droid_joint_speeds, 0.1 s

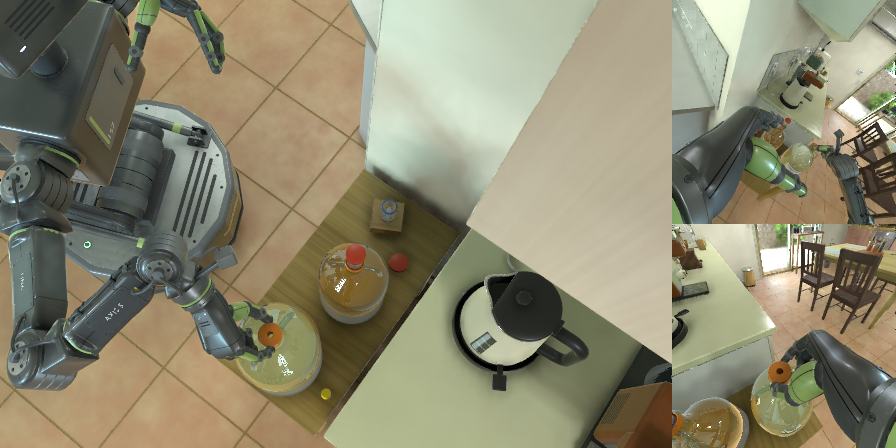R joints 107 67 -72 108 59 -102 113, 511 -395 306, 57 19 -80, 30 -95 -2, 20, tips 15 23 124, 15 71 125, 6 45 63, -10 42 56, -22 42 51. L joints 125 16 -45 102 -101 97 -45, 321 -73 543, 19 -88 -43, -96 -25 10, 96, tips 15 12 123, 21 -106 124, 4 -106 125, -13 -107 122, -28 -104 102. Torso joints 41. Base. Camera 653 -532 1399, -6 30 -95, 98 20 0

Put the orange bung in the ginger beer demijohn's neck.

[-0.04, 0.03, -0.01, 0.04, -0.01, 0.03, 0.03, 0.95, 0.009, 0.060, -0.030, 0.012, -0.061, -0.034, 0.000, 0.000, 0.000, 0.000, 0.000, 0.000, 0.000, 0.000, 0.000, 0.00, 0.00, 0.00, 0.00, 0.00, 0.00, 0.00, 0.00, 0.000, 0.000, 0.000, 0.000, 0.000, 0.000, 0.000, 0.000, 0.000, 0.000, 0.000, 0.000, 0.000, 0.000, 0.000, 0.000, 0.000, 0.000, 0.00]
